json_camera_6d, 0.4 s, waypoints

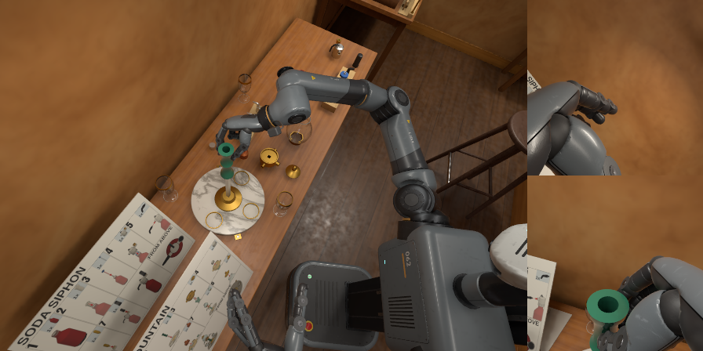R -96 -63 762, -37 75 55, -87 -49 8, 15, tips 18 30 123, 25 65 126, 6 59 123, -14 43 56. L 10 204 479, -9 -93 36, 99 -4 15, 96, tips 17 13 122, 29 -106 123, 6 -107 125, -18 -107 121. Base. Camera 1012, 10 -43 -90
{"right": {"position": [-0.096, -0.063, 0.762], "rotation": [-0.328, 0.450, -0.831, -0.870, -0.487, 0.080], "gripper": 0.015, "thumb": [0.018, 0.030, 0.123], "index": [0.025, 0.065, 0.126], "middle": [0.006, 0.059, 0.123], "ring": [-0.014, 0.043, 0.056]}, "left": {"position": [0.010, 0.204, 0.479], "rotation": [0.124, -0.373, -0.920, 0.988, -0.041, 0.150], "gripper": 0.096, "thumb": [0.017, 0.013, 0.122], "index": [0.029, -0.106, 0.123], "middle": [0.006, -0.107, 0.125], "ring": [-0.018, -0.107, 0.121]}, "base": [0.000, 0.000, 0.000]}

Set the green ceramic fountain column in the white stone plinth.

{"right": {"position": [-0.097, -0.059, 0.771], "rotation": [-0.327, 0.449, -0.831, -0.870, -0.486, 0.079], "gripper": 0.000, "thumb": [0.023, 0.056, 0.113], "index": [0.023, 0.044, 0.119], "middle": [0.006, 0.056, 0.121], "ring": [-0.013, 0.043, 0.056]}, "left": {"position": [0.010, 0.204, 0.479], "rotation": [0.124, -0.373, -0.920, 0.988, -0.041, 0.150], "gripper": 0.096, "thumb": [0.017, 0.013, 0.122], "index": [0.029, -0.106, 0.124], "middle": [0.006, -0.107, 0.125], "ring": [-0.018, -0.107, 0.121]}, "base": [0.000, 0.000, 0.000]}
